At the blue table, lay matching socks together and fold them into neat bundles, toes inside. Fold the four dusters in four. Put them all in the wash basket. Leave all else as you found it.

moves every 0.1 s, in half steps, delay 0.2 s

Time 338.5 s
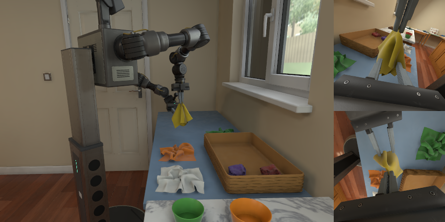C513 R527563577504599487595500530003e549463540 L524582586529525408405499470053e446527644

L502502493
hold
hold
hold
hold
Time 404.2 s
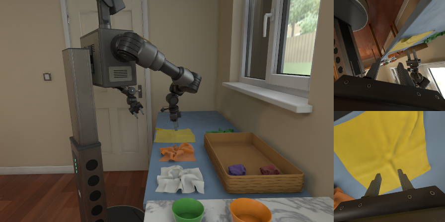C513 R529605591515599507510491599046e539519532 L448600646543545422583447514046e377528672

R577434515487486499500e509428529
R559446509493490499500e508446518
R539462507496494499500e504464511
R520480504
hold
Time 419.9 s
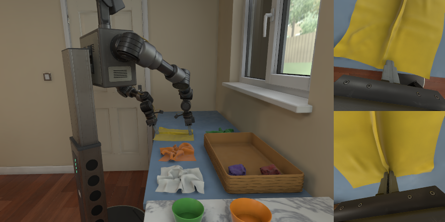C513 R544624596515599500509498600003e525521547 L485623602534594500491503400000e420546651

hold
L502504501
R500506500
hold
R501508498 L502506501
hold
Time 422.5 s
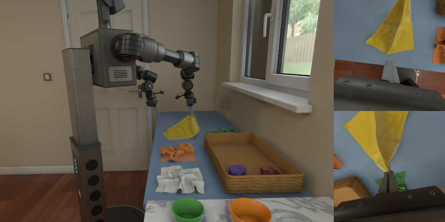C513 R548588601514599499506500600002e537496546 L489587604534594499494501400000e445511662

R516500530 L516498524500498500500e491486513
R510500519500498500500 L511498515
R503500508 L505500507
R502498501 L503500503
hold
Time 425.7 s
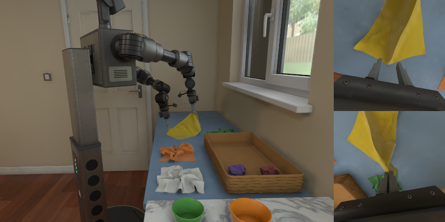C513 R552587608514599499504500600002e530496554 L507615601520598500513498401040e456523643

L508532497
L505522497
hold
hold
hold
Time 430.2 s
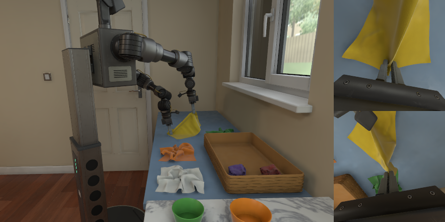C513 R552587608514599499504500600002e530496554 L510624600520598501513498401012e456528639

hold
L498504499499500502494
L498506499499500502494
L498506499500500500494
hold
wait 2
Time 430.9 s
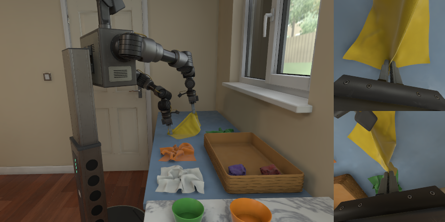C513 R552587608514599499504500600002e530496554 L510623600520598501513498401006e456528639

hold
hold
hold
hold
hold
hold
hold
hold
L497504500
hold
L498506499
hold
L497506500
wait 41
L493494502498502499500
L486484504498502496500
L482470508501504493500
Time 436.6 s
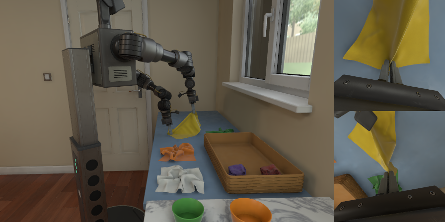C513 R552587608514599499504500600002e530496554 L509623600521598500512498401003e455528640

L476458509501504490500
L475450510501504490500
L475446513501504490500
L477444514501506487500e476472545
L480444514501508487500
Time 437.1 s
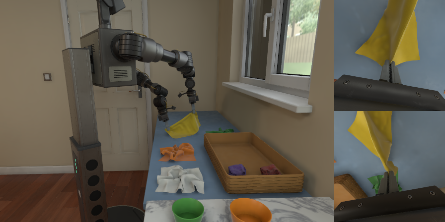C513 R552587608514599499504500600002e530496554 L504614602528596500509497400003e449524650

R500498500498498499500 L481444515502508489500
L485442517503506487500
R499498502501498498500 L485442517502506486500
R499498502 L487442515501508487500
R500498500500498500500 L488448514502508489500e479468530
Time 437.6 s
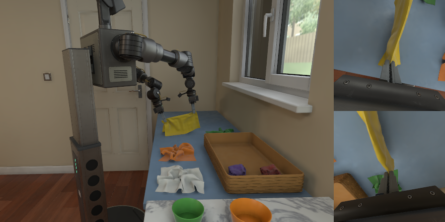C513 R552587608515599499503500600002e530496554 L499597607541591499502498400003e442517661

R500498500 L491456513502506491500
R500498500 L492470509501504493500
L495480506
L497490503
hold
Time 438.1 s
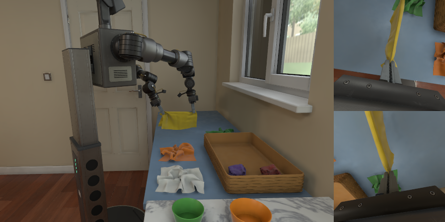C513 R552586608515599499502500600002e530495554 L496587609547588498497499400003e438511667

hold
hold
hold
hold
hold
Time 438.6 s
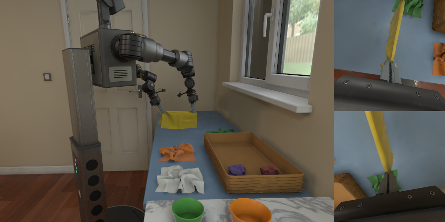C513 R552586608515599499502500600002e530495554 L497586610547588498498499400003e438511667

hold
hold
hold
hold
hold
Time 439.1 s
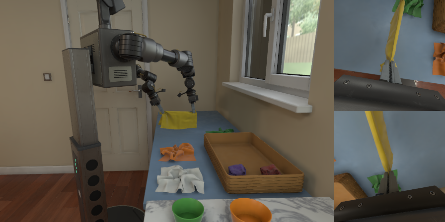C513 R552586608515599499502500600002e530495554 L496586610547588498498499400003e438511667

hold
hold
hold
hold
hold
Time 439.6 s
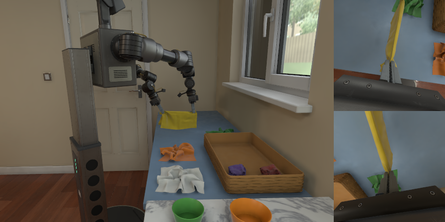C513 R552586608515599499502500600002e530495554 L496586610547588498498499400003e438511667

hold
L500500500500502506500
L500500500501502511500
R502500501 L503500500501500517500
R502502501 L502500501501498523500
R500502503 L502500501502500525500
R500502503 L502498501502500528500
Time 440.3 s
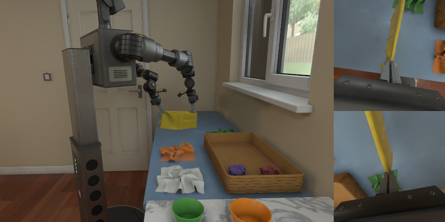C513 R552586608515599499502500600002e529496554 L497586610539592498497499400003e444507664

R500502503 L502498501502500528500e548460473
L502498501502500525500e547452474
L502500501501500520500
R500500500 L500500500501500514500
hold
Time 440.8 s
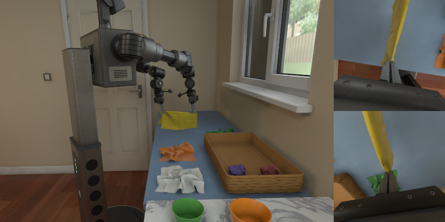C513 R552587609515599499502500600002e529496555 L497586610517599499497500400003e455498658

R499500502
hold
hold
hold
hold
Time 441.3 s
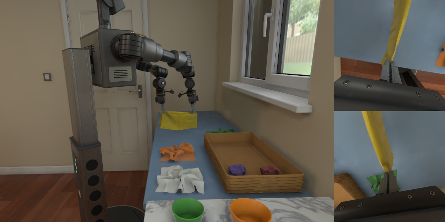C513 R552587609515599499502500600002e528496555 L497586610513599500497500400003e456498657

hold
hold
hold
hold
hold
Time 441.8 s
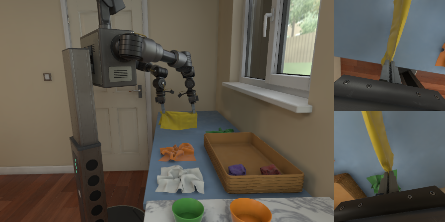C513 R552587609515599499502500600002e528496555 L497586610513599500497500400003e456498657

hold
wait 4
R499516502 L500516500
R500532497 L500532497
R500536473506500500500 L498534475503500500500
R502528446511500499500 L501526448507500498500
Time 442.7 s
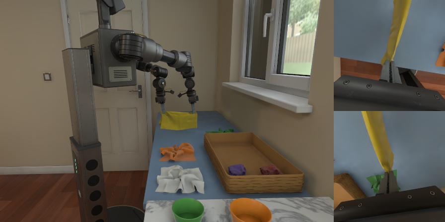C513 R552590609515599499502500600002e527498556 L497590610513599500497500400003e456500657

R504524423516500500500 L502524422510500495500e551516433
R504526413518498500500 L504526410511500494500e560504420
R502528416518498500500 L502530413511498494500e557508414
R498536421516498500500 L498536421509498492500
R497546431516498500500 L497546428509500492500
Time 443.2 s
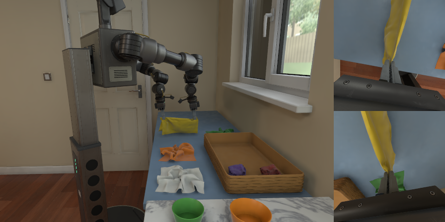C513 R553597593516598511502489599002e547503529 L498596594516599506497507400003e468504639

R499554435517498502500 L498554432509500489500
R500558436518498500500 L501558432509500489500
R502560438517498499500 L500560433509500489500
R501558448514498499500 L499556446509500489500e492562434
R500552460510498501500 L499550459506500490500e477568453
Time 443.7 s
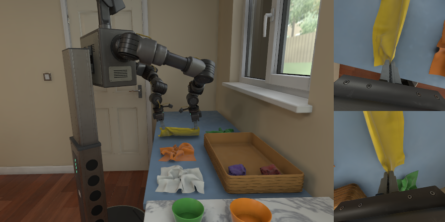C513 R552610575515596525500475597002e553513503 L497610575523596515499515401003e473517617

R500538473506498500500 L498538472504500493500e477556472
R500524484504500498500 L498526485501500496500e483536483
R501512493503500500500 Le491518492
L500504497
R501500498
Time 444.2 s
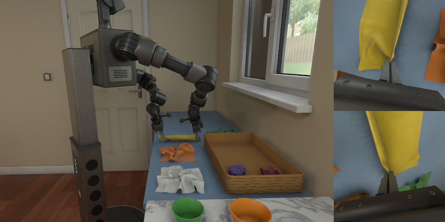C513 R552621567515594532499468595002e552518494 L497620567529594519500520402003e469529609

hold
hold
L500498500501500498500
R500500503
L500500500500500500500
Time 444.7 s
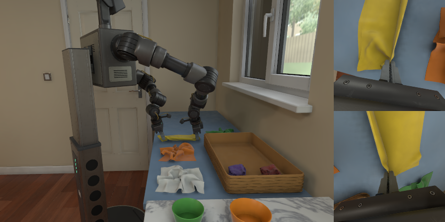C513 R552621567515594532499468595002e552518494 L497620567529594519500520402003e469529609

hold
L499500502
hold
hold
R500498497500500500540 L500500497500500500540
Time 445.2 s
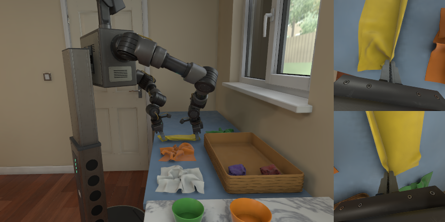C513 R552621567515594532499468595002e552518495 L497620567530594519500520402003e469529609

R500498494500500500540 L500500494500500500540
R499498489500500500540 L499498492500500500540
R499498486500500500538 L499496489500500500540
R499496486 L499496489500500500527
R499496486 L499498489
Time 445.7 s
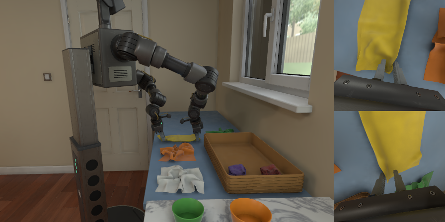C513 R552620565515594532499468595039e552518493 L497620565530594519500520402036e469529607

R499498489 L499498492
R499500492 L500498494
L500500497
hold
hold
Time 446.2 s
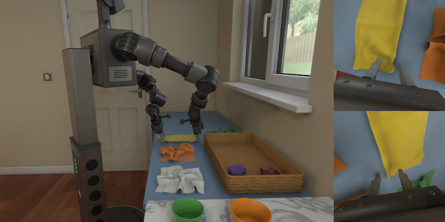C513 R552620562515594532499468595048e552518490 L497620563530594519500520402048e469530606

hold
R499484502500500500528 L500484506500500500528
R495466503e510476501 L501466511
R485452508 L507454522
R475452510500504500500 L513452530500504500500
R476466509500516506500 L516464527499516502500
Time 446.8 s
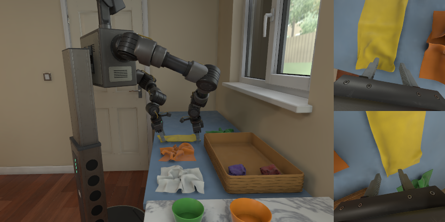C513 R551614563515594532499468595065e554514490 L498614565530594519500520402077e470527608

R482482505501528511500 L513480519499528504500
R485494502499532513500 L512494513499534504500
R485496502501532511500 L517496515499536504500
R485496502501532511500 L517498515498536506500e498474541
R482496503502534513500 L520498517498536506500
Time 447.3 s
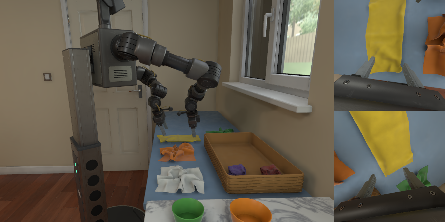C513 R546609564514594529520468593076e554513492 L501609570531594512480519404076e471521619

R479498503501536514500 L521498518498536506500
R477500501499534513500 L521498518498536506500
R479500503499532513500e497504516 L520500520496536505500
R478498504501534511500 L518500519496536505500
R478498504501534511500 L518500519499536504500
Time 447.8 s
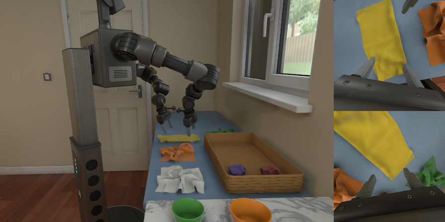C513 R541609565512596526550471582076e553516494 L507608575528596501449515415076e470515628

R475500504501534511500 L518498519499534504500
R476500503499532513500 L518498519498534506500
R476500503501532514500 L520498520496534505500
R478498504502532513500 L518500519496536505500e506480505
R476500503501534511500 L520500520499536504500
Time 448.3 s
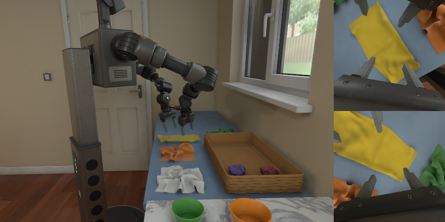C513 R536608566509597523575478562076e551518497 L511608580522597491424511435076e469510633

R476500503499534513500 L520498520499536504500
R476500503499534513500 L518500519498536506500
R478498504501534511500 L520500520498534506500
R476498506502534513500 L517500520499534504500
R476500503501534514500 L516500522499536504500
